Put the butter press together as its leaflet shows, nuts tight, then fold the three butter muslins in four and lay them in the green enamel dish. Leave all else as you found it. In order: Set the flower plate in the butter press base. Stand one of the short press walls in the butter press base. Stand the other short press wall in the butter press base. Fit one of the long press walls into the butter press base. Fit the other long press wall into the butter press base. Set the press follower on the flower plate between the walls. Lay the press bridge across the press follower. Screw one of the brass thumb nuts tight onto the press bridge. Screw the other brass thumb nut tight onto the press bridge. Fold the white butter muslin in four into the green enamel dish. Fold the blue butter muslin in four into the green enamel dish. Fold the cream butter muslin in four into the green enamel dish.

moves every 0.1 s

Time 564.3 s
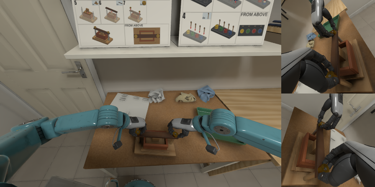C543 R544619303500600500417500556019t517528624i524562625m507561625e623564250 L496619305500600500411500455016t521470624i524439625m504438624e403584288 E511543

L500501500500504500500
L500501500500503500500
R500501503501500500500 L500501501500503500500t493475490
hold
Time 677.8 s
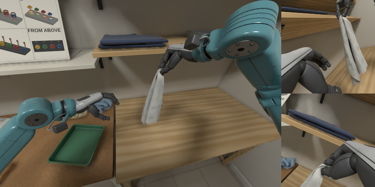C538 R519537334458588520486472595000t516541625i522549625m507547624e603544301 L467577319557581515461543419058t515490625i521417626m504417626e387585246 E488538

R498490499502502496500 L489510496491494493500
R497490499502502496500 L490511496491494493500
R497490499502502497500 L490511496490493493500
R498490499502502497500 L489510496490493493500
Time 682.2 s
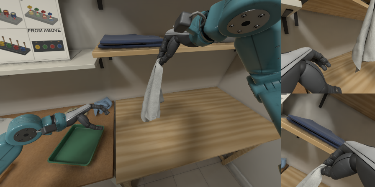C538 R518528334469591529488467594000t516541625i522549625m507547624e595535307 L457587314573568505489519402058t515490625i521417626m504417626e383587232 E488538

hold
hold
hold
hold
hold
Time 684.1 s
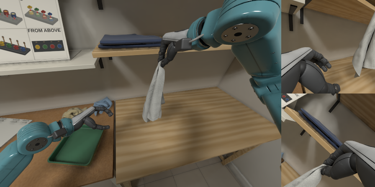C538 R519531336483591538469459586000t516541625i522549625m507547625e597536305 L463589315578561513502518402048t515484624i521422625m504421625e388594230 E488538

R502504503507494490500 L508505501500495496500i500499500
R503505503506494490500 L508504500500495496500
R503505503506494491500 L508504500499495496500
R502504503506494491500e506499496 L509504501499495496500
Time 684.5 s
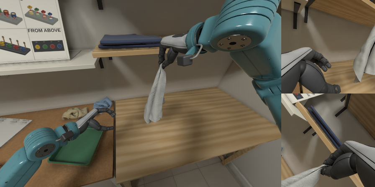C538 R521533338493589545455457578000t516542625i522549625m507547625e599537304 L466591316580557518510517402050t515486624i521421625m504421625e394599227 E488538

R502504503506494491500 L509504501500494496500
R502504503506494491500 L508504500500494496500
R502505503506494491500 L508504500500495496500
R502505503506493491500 L509504501500495496500
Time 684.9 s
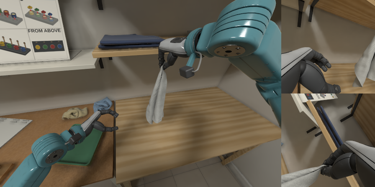C538 R522534340500585553443457570000t516542625i522550625m507547625e601537303 L470592316582552525519516403050t515486624i521421625m504421625e401605225 E488538

R503505503506494490500 L509504501499495496500
R503505503507494490500 L509503500499495496500
R502505503507494491500 L508504500500495496500
R502505503506494491500 L508504501500495496500
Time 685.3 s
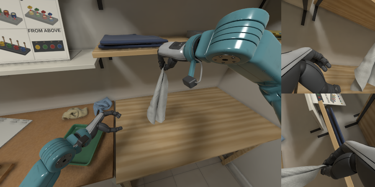C538 R523536341506579561431459560000t516542625i522550626m507547625e603538301 L474594317583547531527514405050t515486624i521421625m504421625e409610222 E488538

R503505503506494491500 L509504501499495496500
R503504503506494491500 L509504500499495496500
R502505503506494491500 L509504500500494496500
R502505503506494490500 L508504500500494496500
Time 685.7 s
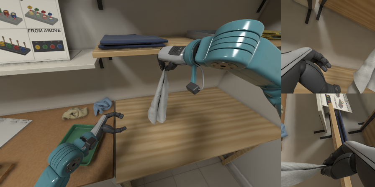C538 R524538343511572569421465550000t516542625i522550626m507547625e606539299 L478595317583542537535512407050t515486624i521421625m504421625e418613219 E488538

R503505503506493490500 L508504501500495497500
R503505503506493491500 L508504501500495497500
R503505503506494491500 L509504500499495496500e520505492
R503505503506494491500 L509504500499495496500e518504493
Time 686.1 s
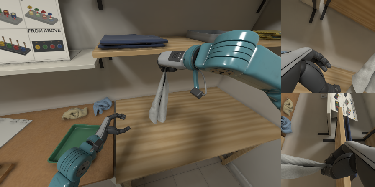C538 R526540345514564576412472539000t516542625i522550626m507548625e608540297 L481597318582538543543509410050t515486624i521421625m504421625e427616215 E488538

R503505503507494491500 L509504501500495496500e516503493
R503505503507494491500 L509504501500494496500e516502493
R503505503506494491500 L509505500500494496500e517502492
R503505503506494490500 L509504500500495496500e517501492
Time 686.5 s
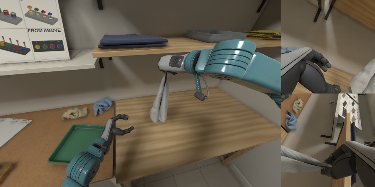C538 R527541346514554583406481528000t516542625i522550626m507547625e611541295 L485598318580533550551506414050t515486624i521421625m504421625e434617212 E488538

R503505503506494490500 L509504500499495496500e517500493
R503505503506494491500 L509504501499495496500e518500493
R504506503506494491500 L509504501500495496500e517500493
R503505503505495492500 L507503501500496496500e514500494
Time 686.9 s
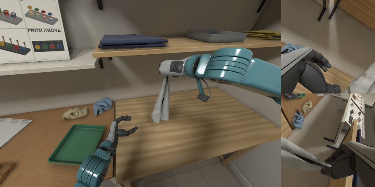C538 R528543348514544589402493519000t516542625i522550626m507547625e614542292 L489600319578529555557502418050t515486624i521421625m504421625e442617209 E488538

R502504503504496494500 L506503500500496497500e511500496
R501503502503496495500 L505503500500497498500e507500497
R502502501503497496500 L504501500500498499500e504499499
L502500500500499499500
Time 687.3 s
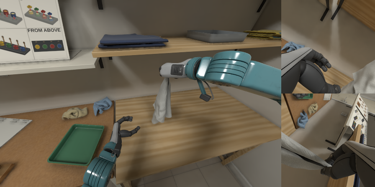C538 R529544349512538592401500513000t516542625i522550626m507547625e615542290 L491600319577526559561500420050t515486624i521421625m504421625e445617208 E488538

hold
hold
hold
hold
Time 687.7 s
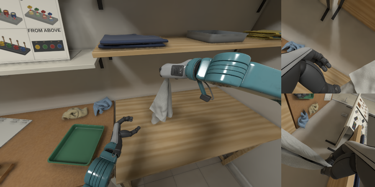C538 R529545349512538592401500513000t516542625i522550626m507547625e616542290 L491601319577526559561500421050t515486624i521421625m504421625e445617208 E488538

hold
hold
hold
hold
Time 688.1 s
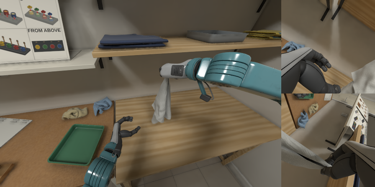C538 R529544349512538592401500513000t516542625i522550626m507547625e616542290 L491601319577526559561500421050t515486624i521421625m504421625e445617208 E488538

hold
hold
hold
hold
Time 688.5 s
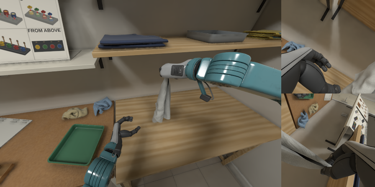C538 R529544349512538592401500513000t516542625i522550626m507547625e616542290 L491601319577526559561500421050t515486624i521421625m504421625e445617208 E488538

hold
hold
hold
hold
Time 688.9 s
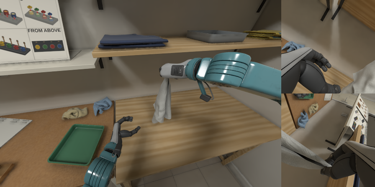C538 R529544349512538592401500513000t516542625i522550626m507547625e616542290 L491601319577526559561500421050t515486624i521421625m504421625e445617208 E488538

hold
hold
hold
hold
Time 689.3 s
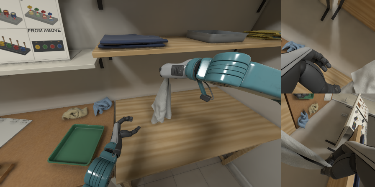C538 R529544349512538592401500513000t516542625i522550626m507547625e616542290 L491601319577526559561500421050t515486624i521421625m504421625e445617208 E488538

hold
hold
hold
hold
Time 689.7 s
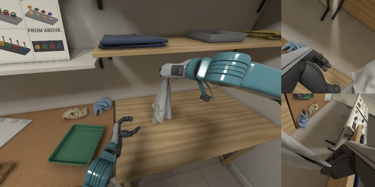C538 R529544349512538592401500513000t516542625i522550626m507547625e616542290 L491601319577526559561500421050t515486624i521421625m504421625e445617208 E488538

hold
hold
hold
hold
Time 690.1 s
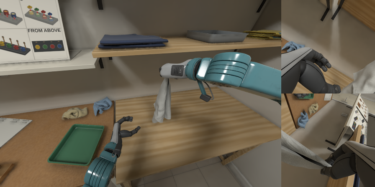C538 R529544349512538592401500513000t516542625i522550626m507547625e616542290 L491601319577526559561500421050t515486624i521421625m504421625e445617208 E488538

hold
hold
hold
hold
hold
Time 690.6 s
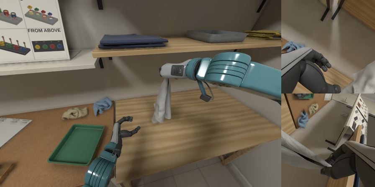C538 R529544349512538592401500513000t516542625i522550626m507547625e616542290 L491601319577526559561500421050t515486624i521421625m504421625e445617208 E488538

hold
hold
hold
hold
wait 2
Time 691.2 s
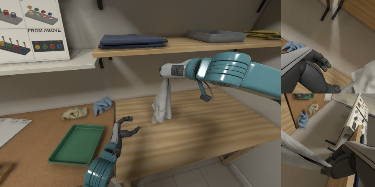C538 R529544349512538592401500513000t516542625i522550626m507547625e616542290 L491601319577526559561500421050t515486624i521421625m504421625e445617208 E488538

R500500500500498500500 L500500501500501500500t500497500i500503500m500503500
R500500500500496500500 L500500503500502500500t500493500i500504500m500502500e487502509
R500500500500494500500 L500500504500503500500t500498500i500502500m500502500e480502513
R500500500500492500500 L500501505500504499500t500493499i500505499m500503499e478501514
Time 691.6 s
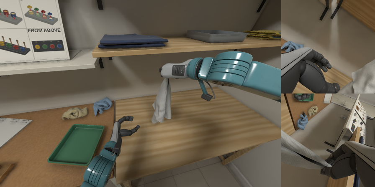C538 R529544349507538592400500507000t516542625i522550626m507547625e617542288 L491600320578526557559500419043t515481624i521424625m504423625e441617211 E488538

R500500499500491500500 L500501505500506499500t500501500i501500500m500501500e479499514
R500500499500490500500 L500500506500506499500i500499500e481499514
R500500499500489500500 L499500507500506499500
R501500500500488500500 L500500507500506499500
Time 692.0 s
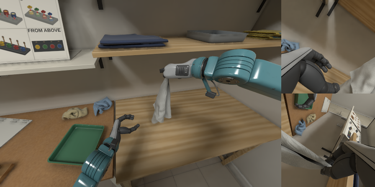C538 R528544348493538592400500493000t516542625i522550626m507547625e621542283 L491601322583524550552499414043t515482624i521424625m504424625e432617217 E488538

R500500500500488500500 L500500506501506499500
R500500500500489500500 L500500506501506499500
R500500499500489500500 L500501506500506500500
R500500500500489500500 L500500507500506500500e487496513
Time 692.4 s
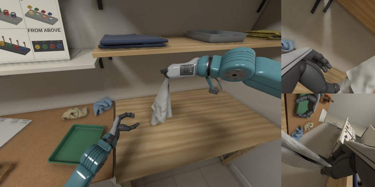C538 R528544348478538590403500476000t516542625i522550626m507547625e623541280 L491601324588523543544499410043t515482624i521424625m504424625e425615223 E488538

R500500500500489500500 L500500507500506499500
R500500500500489499500 L500500507500506499500
R500500500500489500500 L500500506501506499500
R499500500500489500500 L500500506501505499500
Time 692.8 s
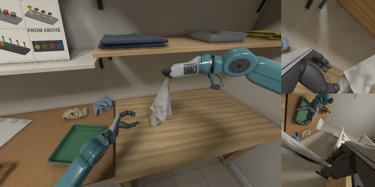C538 R527544348464538585408500461000t516542625i522550625m507547625e624542279 L492601327591522535536499407043t515482624i521424625m504424625e419612229 E488538

R500500500500489500500 L500500506500505499500
R500500500501489500500 L500500507500506499500
R499501500500489500500 L500501507500506500500
R499500500500489500500 L500500507500506500500
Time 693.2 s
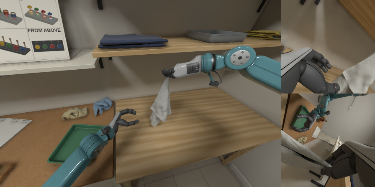C538 R527544348451538578415500447000t516542625i522550625m507547625e623543281 L492601330594521527528499404043t515482624i521424625m504424625e412609235 E488538

R499500500500488500500 L500500506501506499500
R500500500500488500500e495502508 L500500506500506499500
R499499500500489500500 L500500506500506499500
R500499501501489500500 L500500507500506499500
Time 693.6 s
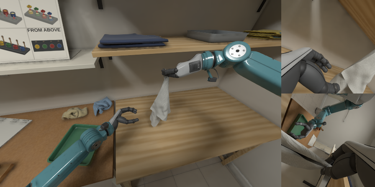C538 R526544347438538569425500433000t516542625i522550625m507547625e620544284 L492600332596519519519499402043t515482624i521424625m504424625e406603243 E488538

R499500501500489500500 L501500507500506499500
R500501501500490500500 L500500507500506499500
R499500500500491500500 L500501506501505500500
R499500500500492500500 L499500505501504500500
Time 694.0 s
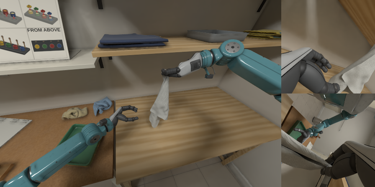C538 R526544347428537559436500423000t516542625i522550625m507547625e617546288 L492600334598518511511500401043t515482624i521424625m504424625e400594251 E488538

R500500500500494500500 L500500503500503500500
R500500500500496499500 L500500502
L500500501500501500500
R500500500500499500500
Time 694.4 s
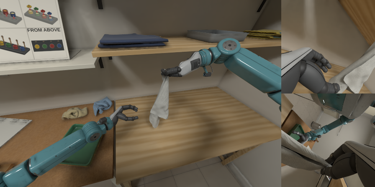C538 R525544347425538554442500419000t516542625i522550625m507547624e615547290 L492601335598518508508500400043t515482624i521424625m504424625e398590254 E488538

hold
hold
hold
hold
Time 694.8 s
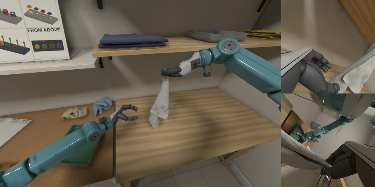C538 R525544347425538554442500419000t516542625i522550625m507547624e615547290 L492600335598518508508500400043t515482624i521424625m504424625e398590255 E488538

hold
hold
hold
hold
